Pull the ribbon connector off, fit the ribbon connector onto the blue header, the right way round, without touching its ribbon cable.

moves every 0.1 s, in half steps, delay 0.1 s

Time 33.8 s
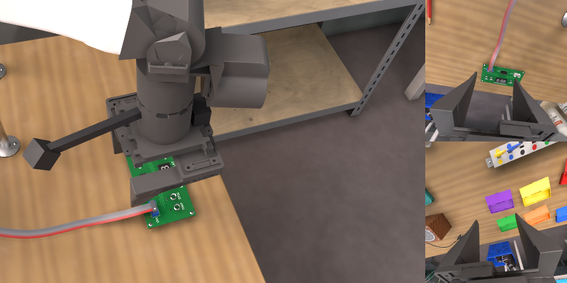C556 R520628197500600500478500597075 L490633324503600502461500592075

hold
hold
hold
hold
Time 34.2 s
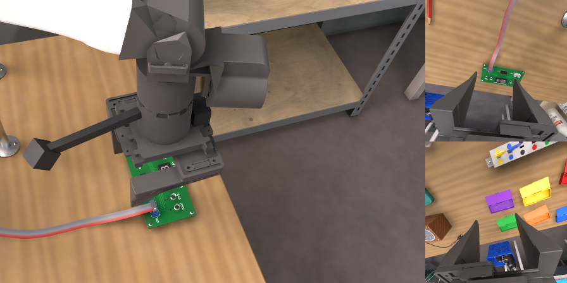C556 R520628197500600500478500597075 L490633324503600502461500592075

done
